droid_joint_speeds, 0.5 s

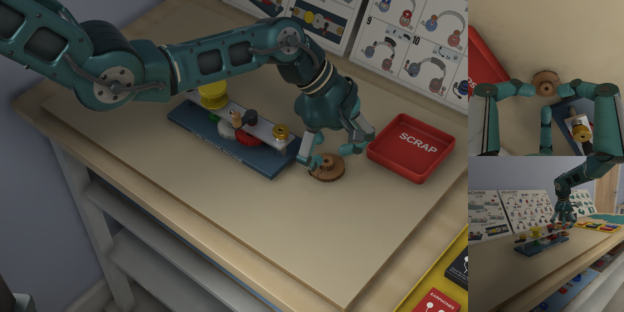R joints 52 28 53 -30 -50 -130, 351 -420 52, 0 0 -100, -1 100 0, 38, tips 0 -27 136, 23 14 136, -24 14 136. Torso joints 813. Base. Camera -441 -454 894, 67 16 -72, 13 -99 -9

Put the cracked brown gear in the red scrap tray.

[0.00, -0.02, 0.12, 0.04, -0.08, -0.06, 0.75, 0.000, 0.000, 0.000, 0.000, 0.000, 0.000, 0.000, 0.000, 0.000, -0.020, 0.000, 0.000, 0.000]
